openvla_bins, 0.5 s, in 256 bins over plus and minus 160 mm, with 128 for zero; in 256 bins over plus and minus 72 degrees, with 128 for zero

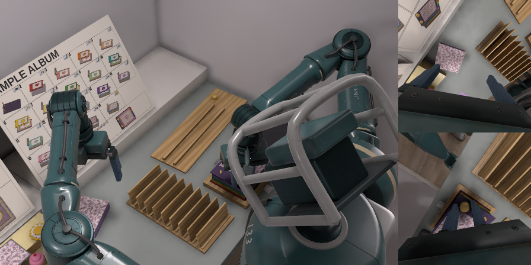R 109 122 1256, -1 71 70, -98 15 -16, 28. L -247 99 1155, 12 74 66, 99 0 -17, 110. Base. Camera 1037, 0 -71 -70

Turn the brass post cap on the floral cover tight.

128 128 128 130 54 55 65 128 128 128 128 128 128 254 128 128 128
